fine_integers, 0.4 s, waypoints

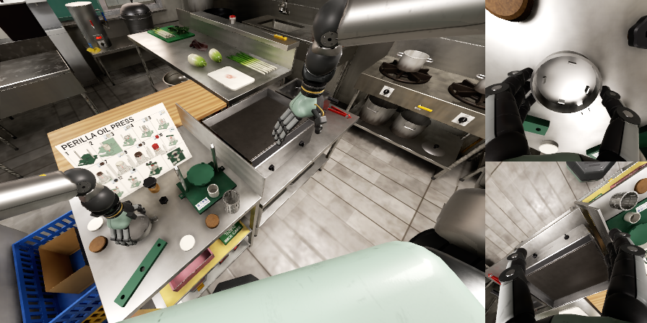R 514 -301 332, 0 0 -100, 0 100 0, 126, tips 0 -75 145, 23 74 147, 0 74 147, -23 74 147. L 461 338 25, -1 1 -100, 94 -33 -1, 108, tips 0 63 145, 23 -58 147, 0 -63 147, -23 -56 147. Base. Camera 129 -18 727, 61 -15 -78, -24 -97 0
51387,-30076,33250,-11,-31398,0,12610,0,-7531,14509,2303,7363,14674,0,7363,14674,-2303,7363,14674,46128,33832,2492,-25542,-18058,11,10844,0,6335,14531,2303,-5781,14687,0,-6280,14692,-2303,-5555,14682,0,0,0

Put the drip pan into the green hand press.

51403,-30084,33233,-10,-31408,-13,12610,0,-7528,14510,2303,7360,14675,0,7360,14675,-2303,7360,14675,46260,33846,2813,-25540,-18056,13,8773,0,3793,14588,2303,-4252,14702,0,-4514,14785,-2303,-4100,14711,-11,-7,-4
